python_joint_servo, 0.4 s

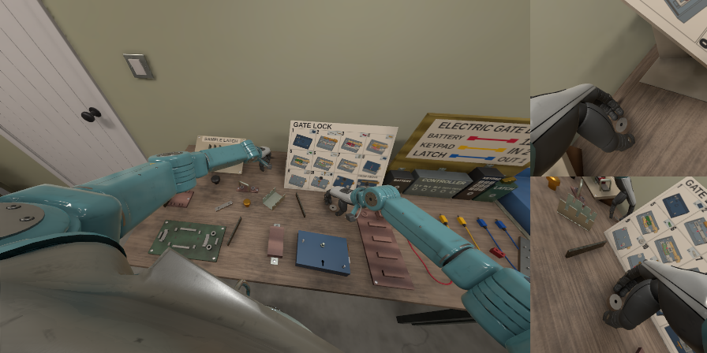R joints 58 14 -76 56 67 -39 -12, 557 -37 17, 0 0 -100, 64 77 0, 41, tips 14 19 124, 21 74 125, 4 75 125. L joints 57 29 -71 47 35 -30 44, 651 310 19, 14 1 -99, -99 -8 -14, 40, tips 15 -19 124, 21 -74 125, 4 -74 125. Torso joints 424. Base. Camera 104 35 619, 60 30 -75, 45 -89 0
right.servo_j([1.016, 0.240, -1.334, 0.974, 1.167, -0.672, -0.212])
right.gripper.move(0.041)
right.move_thumb(0.014, 0.019, 0.124)
right.move_index(0.021, 0.074, 0.125)
right.move_middle(0.004, 0.075, 0.125)
left.servo_j([0.989, 0.505, -1.236, 0.817, 0.604, -0.522, 0.768])
left.gripper.move(0.040)
left.move_thumb(0.015, -0.019, 0.124)
left.move_index(0.021, -0.074, 0.125)
left.move_middle(0.004, -0.074, 0.125)
torso.move(0.424)
base.move(0.000, 0.000, 0.000)

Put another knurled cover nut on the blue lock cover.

right.servo_j([1.017, 0.241, -1.334, 0.977, 1.165, -0.673, -0.210])
right.move_thumb(0.015, 0.019, 0.124)
left.servo_j([1.045, 0.441, -1.253, 0.669, 0.835, -0.552, 0.548])
left.move_middle(0.004, -0.075, 0.125)
